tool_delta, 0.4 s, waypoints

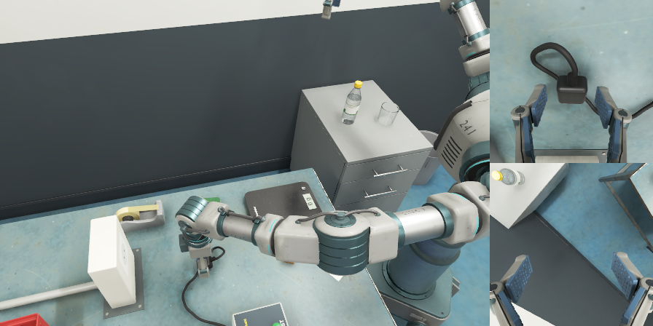R 278 454 1096, 0 100 0, -44 0 -90, 96. L -99 851 448, 1 100 1, 19 1 -98, 62. Base. Camera 1650, 1 72 69, 100 -2 0

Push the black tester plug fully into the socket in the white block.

R500500500500500500500 L500499500500500500458 B500500500
